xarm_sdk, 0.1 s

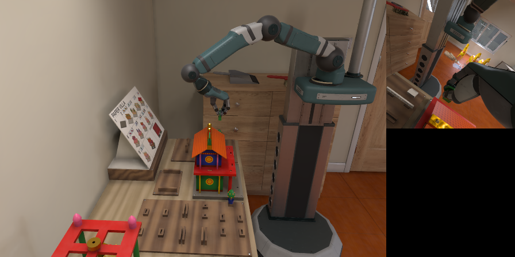R 186 -476 290, -22 7 -97, -5 100 8, 0, tips 15 38 124, 22 53 125, 4 52 125. Base. Camera 1358 -505 745, -91 -7 -42, -8 100 -1
arm.set_servo_cartesian([186.4, -476.2, 289.9, 175.4, -12.5, -175.9])
arm.set_gripper_position(0)
arm.move_thumb(15.3, 38.4, 124.2)
arm.move_index(21.7, 52.9, 125.0)
arm.move_middle(3.9, 52.4, 125.2)
base.move(0.0, 0.0, 0.0)

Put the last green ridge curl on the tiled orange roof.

arm.set_servo_cartesian([188.7, -494.6, 297.2, 175.5, -12.2, -176.0])
arm.move_thumb(17.2, 58.4, 116.2)
arm.move_index(20.0, 40.7, 120.0)
arm.move_middle(4.5, 44.6, 121.2)
